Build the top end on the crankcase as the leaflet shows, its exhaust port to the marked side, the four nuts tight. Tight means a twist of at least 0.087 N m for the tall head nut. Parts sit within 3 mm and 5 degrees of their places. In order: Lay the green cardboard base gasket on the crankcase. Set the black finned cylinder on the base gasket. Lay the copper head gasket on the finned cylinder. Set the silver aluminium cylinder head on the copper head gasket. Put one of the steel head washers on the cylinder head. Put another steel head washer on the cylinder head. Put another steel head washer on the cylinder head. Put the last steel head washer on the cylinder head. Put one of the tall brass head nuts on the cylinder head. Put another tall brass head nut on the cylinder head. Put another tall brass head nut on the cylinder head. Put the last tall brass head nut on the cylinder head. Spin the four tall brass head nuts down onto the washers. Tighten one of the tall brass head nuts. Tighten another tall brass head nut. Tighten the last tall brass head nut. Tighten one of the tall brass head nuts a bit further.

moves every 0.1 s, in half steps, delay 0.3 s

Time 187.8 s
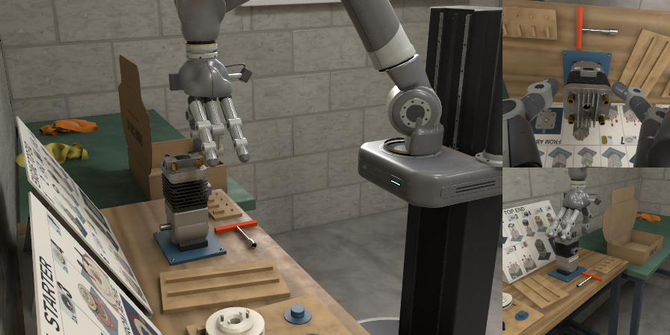C519 R472575512500600498540498408074t500451676i530625657m500548678r470624657e547486575

R428504477m500494500
R438500470m500498500
R452498451
R487504441m500493499
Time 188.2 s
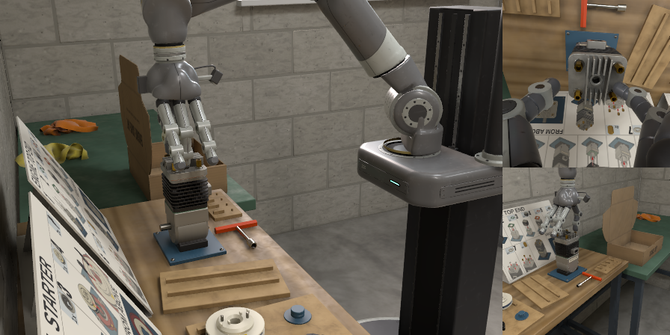C519 R458575507503600498540497409078t500451676i530625657m500552678r470624657e533495569

R530498470m500498500
R558496508e539462531
R567498527m500501500
R578500525
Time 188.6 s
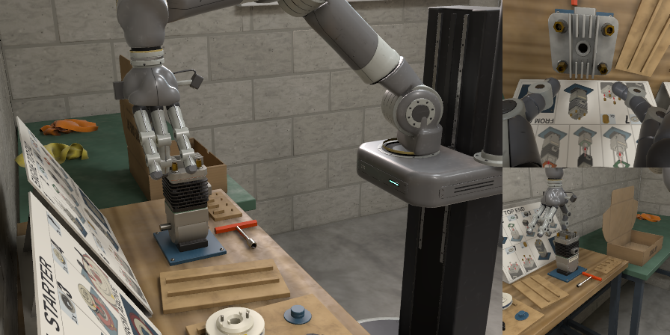C519 R455575497501600499539498408073t500451676i530625657m500547678r470624657e529499563

R576496519t500504500
R562500530
R548502553
R516496557t500507499
